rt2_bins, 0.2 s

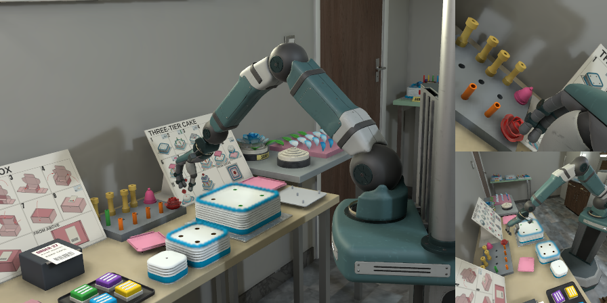R 614 -384 879, 9 -7 -99, 81 -58 12, 21, tips 15 29 124, 24 65 125, 7 65 125. Base. Camera 167 1212 1413, 18 -95 -25, -98 -18 -5

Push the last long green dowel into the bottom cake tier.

0 162 146 127 128 128 141 197 128 128 128 128 128 128 128 128 128 128 128 128
